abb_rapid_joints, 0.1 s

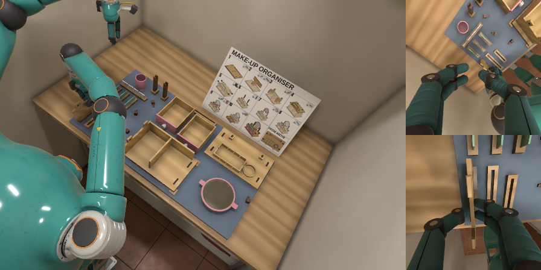R joints 129 -6 -92 43 -67 84 -16, 433 228 81, 0 -7 -100, 0 -100 7, 2, tips 0 -11 145, 12 7 147, -12 7 146. L joints 133 55 -83 61 -70 108 -104, 581 201 325, 0 1 -100, -78 -63 0, 16, tips 0 17 145, 12 -16 146, -12 -16 146. Torso joints 422. Base. Camera 21 -417 1020, 52 17 -84, 55 -81 17
T_ROB_R: MoveAbsJ [129.3,-6.2,-92.2,43.4,-67.5,84.2,-16.4], vmax, fine, tool0;
T_ROB_R: g_MoveTo 1.8;
T_ROB_R: Set_thumb [0.0,-11.5,144.9];
T_ROB_R: Set_index [11.5,7.4,146.6];
T_ROB_R: Set_middle [-11.5,7.5,146.3];
T_ROB_L: MoveAbsJ [132.6,55.1,-82.5,60.6,-70.4,108.0,-104.2], vmax, fine, tool0;
T_ROB_L: g_MoveTo 16.2;
T_ROB_L: Set_thumb [0.0,17.3,145.1];
T_ROB_L: Set_index [11.5,-15.7,146.4];
T_ROB_L: Set_middle [-11.5,-16.2,146.3];
Set_torso [421.8];
Set_base [0.0,0.0,0.0];

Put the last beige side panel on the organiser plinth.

T_ROB_R: MoveAbsJ [129.6,-6.1,-92.0,43.4,-67.4,84.3,-16.4], vmax, fine, tool0;
T_ROB_R: g_MoveTo 0.2;
T_ROB_R: Set_thumb [0.0,17.4,126.9];
T_ROB_R: Set_index [11.5,-14.2,134.0];
T_ROB_R: Set_middle [-11.5,-14.4,133.8];
T_ROB_L: g_MoveTo 16.3;
T_ROB_L: Set_thumb [0.0,16.5,145.0];
T_ROB_L: Set_index [11.5,-15.4,146.3];
T_ROB_L: Set_middle [-11.5,-16.3,146.2];
